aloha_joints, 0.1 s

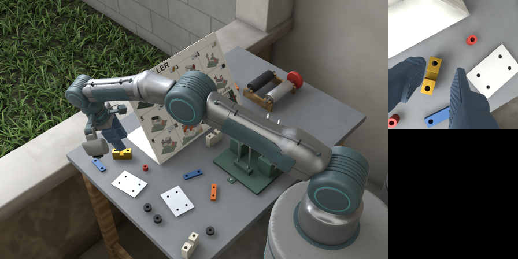R joints -25 67 45 -7 84 -24, 665 261 93, -20 -23 -95, -77 64 0, 36. Torso joints 191. Base. Camera -291 669 1189, 56 -42 -72, -62 -78 -3
[-0.436, 1.170, 0.791, -0.130, 1.462, -0.411, 0.40, 0.191, 0.000, 0.000, 0.000]

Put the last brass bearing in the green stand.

[-0.426, 1.246, 0.667, -0.132, 1.501, -0.424, 0.40, 0.191, 0.000, 0.000, 0.000]
